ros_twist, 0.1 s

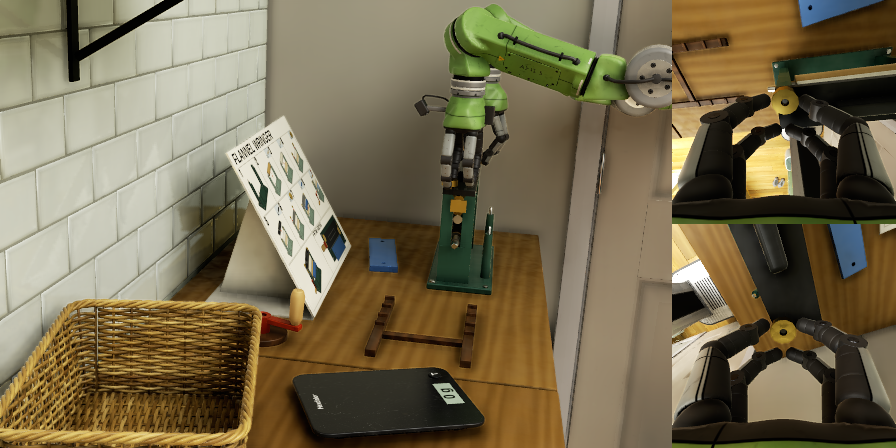R 611 -133 1103, 1 0 -100, 95 -33 1, 29, tips 19 -23 146, 18 22 146, -18 9 142, -18 -10 142. L 633 112 1102, 0 0 -100, -14 -99 0, 30, tips 19 23 146, 18 -23 146, -18 -10 142, -18 9 142. Base. Camera 582 1711 1442, 16 -95 -26, -98 -18 5

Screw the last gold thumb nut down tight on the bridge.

right_twist: {linear: {x: 0.036, y: -0.003, z: 0.002}, angular: {x: -0.02, y: -0.01, z: 2.11}}
right_gripper: {position: 0.036}
right_thumb: {thumb_x: 0.000, thumb_y: 0.000, thumb_z: 0.000}
right_index: {index_x: 0.000, index_y: -0.012, index_z: 0.000}
right_middle: {middle_x: 0.000, middle_y: 0.028, middle_z: 0.011}
right_ring: {ring_x: 0.000, ring_y: -0.019, ring_z: 0.011}
left_twist: {linear: {x: -0.004, y: 0.001, z: 0.013}, angular: {x: 0.00, y: 0.00, z: 0.00}}
left_gripper: {position: 0.040}
left_thumb: {thumb_x: 0.000, thumb_y: 0.000, thumb_z: 0.000}
left_index: {index_x: 0.000, index_y: 0.000, index_z: 0.000}
left_middle: {middle_x: 0.000, middle_y: -0.019, middle_z: 0.003}
left_ring: {ring_x: 0.000, ring_y: 0.021, ring_z: 0.004}
cmd_vel: {linear: {x: 0.000, y: 0.000}, angular: {z: 0.00}}
